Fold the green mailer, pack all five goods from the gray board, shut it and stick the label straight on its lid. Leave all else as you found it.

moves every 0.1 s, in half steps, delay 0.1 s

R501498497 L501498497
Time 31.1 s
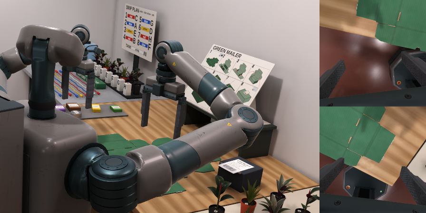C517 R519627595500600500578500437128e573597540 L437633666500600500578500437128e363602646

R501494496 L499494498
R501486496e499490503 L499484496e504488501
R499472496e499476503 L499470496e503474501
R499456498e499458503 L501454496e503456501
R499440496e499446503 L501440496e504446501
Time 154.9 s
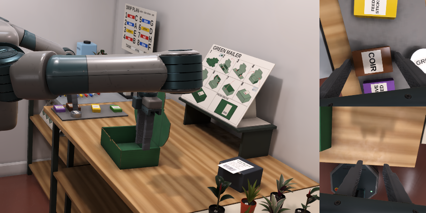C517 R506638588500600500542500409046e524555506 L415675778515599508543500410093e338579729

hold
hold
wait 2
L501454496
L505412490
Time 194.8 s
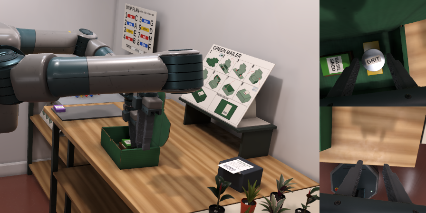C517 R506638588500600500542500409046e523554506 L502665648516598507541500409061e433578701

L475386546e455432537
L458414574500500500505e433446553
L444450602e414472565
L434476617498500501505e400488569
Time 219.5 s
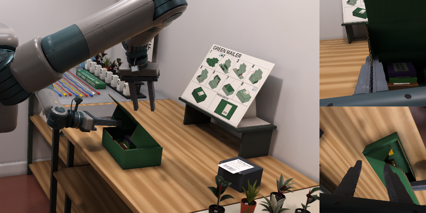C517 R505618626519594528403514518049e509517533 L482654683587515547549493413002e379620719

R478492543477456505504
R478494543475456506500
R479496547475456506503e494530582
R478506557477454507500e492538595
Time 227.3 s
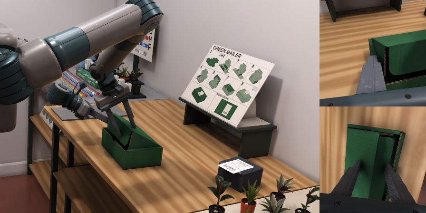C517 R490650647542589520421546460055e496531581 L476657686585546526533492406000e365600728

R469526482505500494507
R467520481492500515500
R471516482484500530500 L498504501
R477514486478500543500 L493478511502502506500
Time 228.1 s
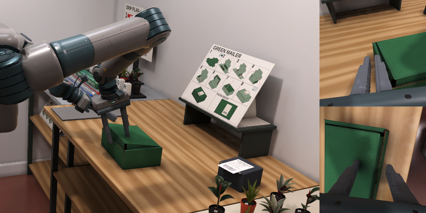C517 R483657644523597511414525456061e502540578 L475651689584550523529496404010e361595729

R493526498480498544500 L495488512514538531500
R495522497487498531500e522554491 L498492513515540533505
L496492514514540531510
L496492514514540531500
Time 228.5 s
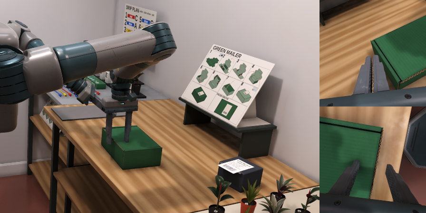C517 R482660644501600501411501454060e508550574 L474650692578562511508507401004e357582731

R499500498 L494490514514540531513
R499474498 L494490514515540533500
R499448498500500500500 L495490516517540533505e529430497
R499444498 L494490514517540533500e532444496
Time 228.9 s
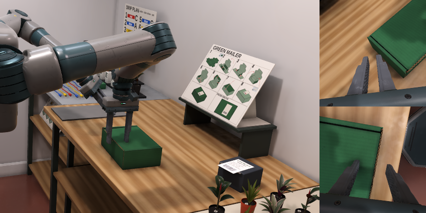C517 R482659644500600500411500454060e508550574 L473649694567574500485514402020e357570731

R499460496 L492490513515540533504e534460495
L492490513515540533500e541466496
L492490513515540533503
L492490515515540533500
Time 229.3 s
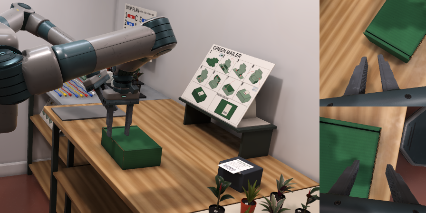C517 R482653644500600500411500454060e507546573 L472648697553585494462517409027e361563730

L492490515515540533503
L490490516515540533500
L491488518515540533503
L491488518516540531500
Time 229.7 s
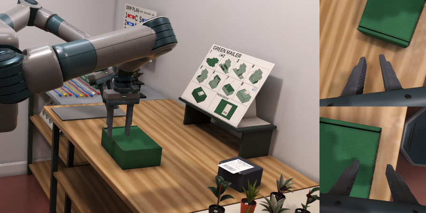C517 R482653644500600500411500454060e508545573 L471647700535593492440515421033e369557729

L490488520517540533504
L491488519517540533500
L492488521517540533503e573472479
L492486521515540533500e574474476
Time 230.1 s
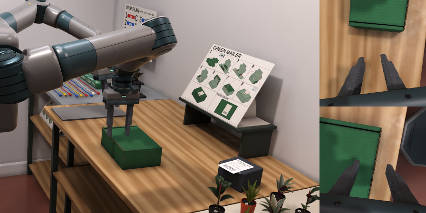C517 R482653644500600500411500454060e507545573 L470645704517598494423509437040e378553727

L490486522514536531500e570476476
L492488515511526522500
hold
L496496501504506505500
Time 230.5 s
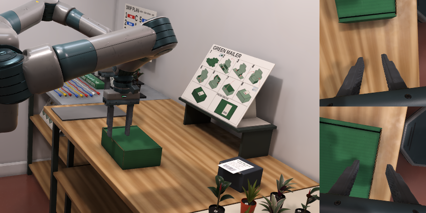C517 R482653644500600500411500454060e507545573 L469644707501600499412501453040e388549724

hold
L499498498
hold
R505496494503500501492
R523486486513500507500
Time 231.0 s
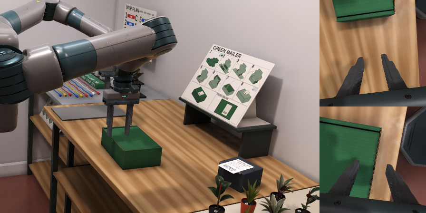C517 R482653644500600500411500454060e507545573 L469643708500600500411500454040e390548723

R545474477523500512491
R563464467532500515500
R572458462537500518491
R574456462538500520500
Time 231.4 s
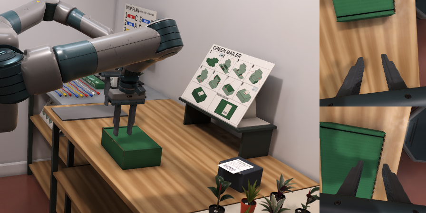C517 R488650642496599509411500454043e513546562 L469644708500600500411500454040e390548723

R571456465537500518500
R553468475527500512500
hold
hold
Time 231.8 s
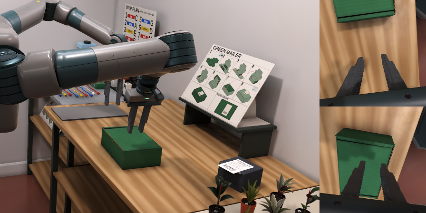C517 R499644636486595528411501454034e521550539 L469643707500600500411500454040e390548723

R501496497
hold
hold
R499498496
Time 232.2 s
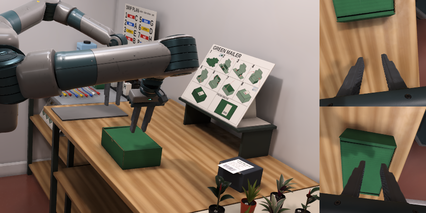C517 R500643636485594531411501454034e522551536 L469644708500600500411500454040e390548723

R497498499501502502500
R492498502504504505500e501504502
R488500508507506508500e502508499
R483500514511510513500e503514497
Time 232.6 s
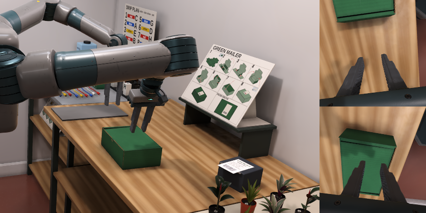C517 R500643636485594531411500455034e522551536 L469643708500600500411500454040e390548723

R478500522514514519500e506522492
R473498527519520526500e507526487
R471496534522526531500e508530485
R471492541526530536500e509534481
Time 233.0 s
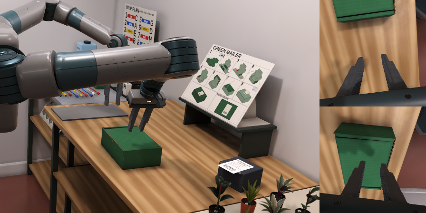C517 R497643639479590538408495461034e523553534 L469643708500600500411500454040e390548723

R475486546527536540500e510538478
R480480548531540545500e511546474
R491474551532546549500e510548472
R502470552535552552500e509554470
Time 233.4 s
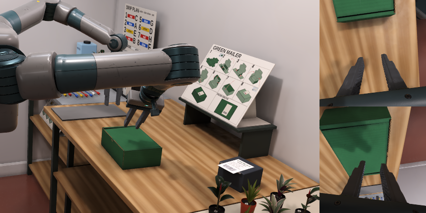C517 R493642646470578554405480476034e524557531 L469643708500600500411500454040e390548723

R520464550536556554500e508552466
R537462545537560556500
R558462536537566557500
R577466526537570557500
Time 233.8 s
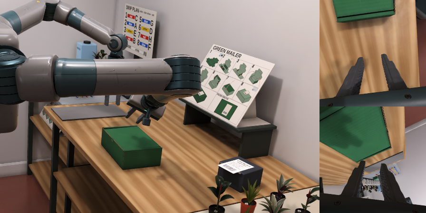C517 R495637655469557576410456497034e525563526 L469644708500600500411500454040e390549723

R596470512537572557500
R616476497537576556500
R632486479536578554500e501560456
R642496459533580550500e499552456
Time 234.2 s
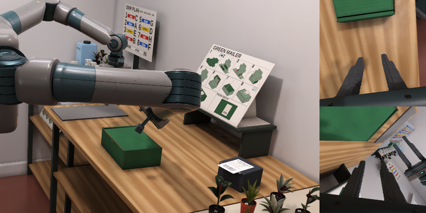C517 R508632658488534593432429517034e526571519 L469643708500600500411500454040e390549723

R646508439532580549500e497554457
R647520422528580543500e496552459
R644530404527578540500e494548462
R639538391524576536500e493546464
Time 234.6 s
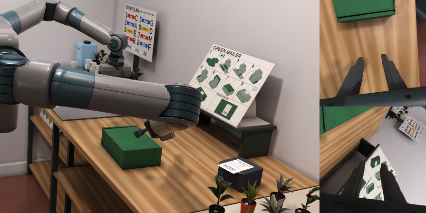C517 R531633651522519596464410526034e526579512 L469643708500600500411500454040e390548723

R628542380522574531500e493540464
R614544371521570527500e492538469
R599546370517566522500e493532471
R585546370514562519500e493530477
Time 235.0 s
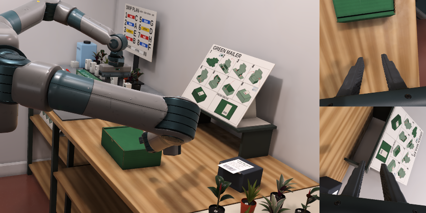C517 R552639634555515582492403523034e525585506 L469643707500600500411500454040e390548723

R570544377511556515500e493526479
R556538386510550512500e494522481
R544532400507542510500e495516485
R532526416506534506500e495518491
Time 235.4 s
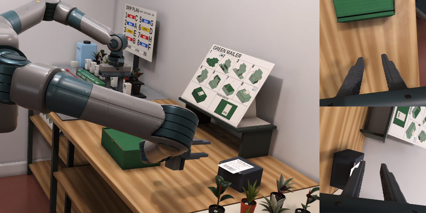C517 R565646614576516563507402516034e523589501 L469643707500600500411500454040e390548723

R523520434504526505500e496514495
R514514452503518503500e497510499
R507508470501512502500e499504498
hold
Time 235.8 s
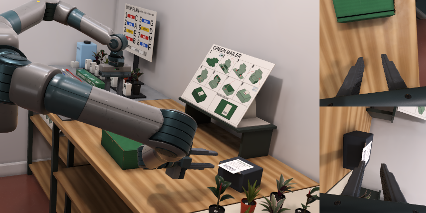C517 R570651602585517550513402512034e523591499 L469643707500600500411500454040e390548723

hold
hold
hold
hold
R519520509502500499497
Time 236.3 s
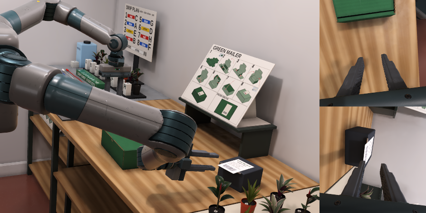C517 R570651601586518548514402511034e522592499 L469643707500600500411500454040e390548723

R540540521502500499496
R556550531e503530549
R558542536
R554526537
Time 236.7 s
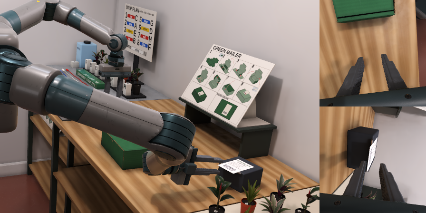C517 R576657604586517548513401511030e523595502 L469643707500600500411500454040e390548723

R546512534
R531502524
hold
R506498505
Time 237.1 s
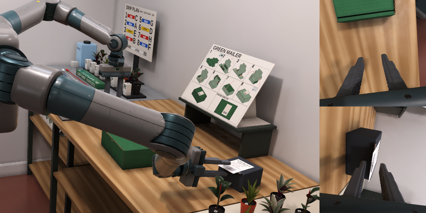C517 R583659609586517548513401511030e523597508 L469643707500600500411500454040e390548723

R502498499500500500470
hold
hold
hold
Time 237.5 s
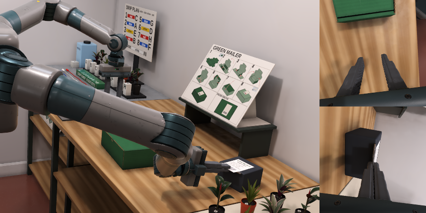C517 R584659610586517548513401511000e523597509 L469643707500600500411500454040e390548723

hold
hold
R489494491
R475484481
R449468459e500474460
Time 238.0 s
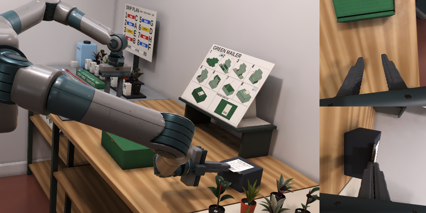C517 R584659610586516548513401510000e523597509 L469643708500600500411500454040e390548723

R424452438e497468436
R404444428e493470431
R393446427e490476428
R381450450499502498500e492490456
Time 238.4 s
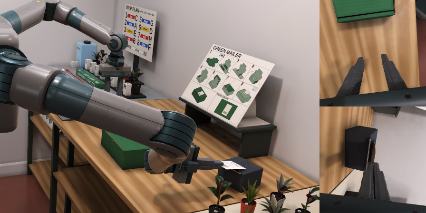C517 R574653602586517548514402511000e523593500 L469643707500600500411500454040e390548723

R374456479499504498500e498506494
R370468520499508498500e507528554
R375480554501508497500e511544599
R380490578501510497500e509556635
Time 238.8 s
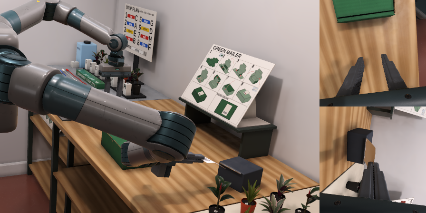C517 R555647596587517547514402511000e522592496 L469643707500600500411500454040e390548723

R384496589501510497500e501562655
R385498595501510497500e491566662
R387498594502510499500e479566664
R392498591502510499500e470562656
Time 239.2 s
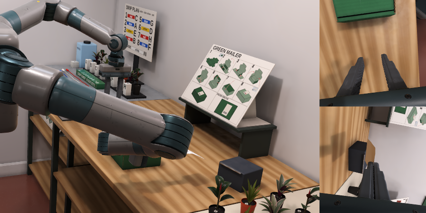C517 R537646609589516542513401510000e523601518 L469643708500600500411500454040e390548723

R399498585502510499500e459574635
R404498581501508497500e437620593
R410498575501508497500e416658558
R414498571501508497500e396674543
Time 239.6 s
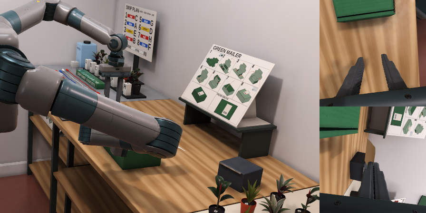C517 R521646624591516538513401509000e517613540 L469643708500600500411500454040e390548723

R412498572501508497500e378666553
R403498579501508497500e365650570
R396498588501508497500e355628586
R392498591501508497500e346610595
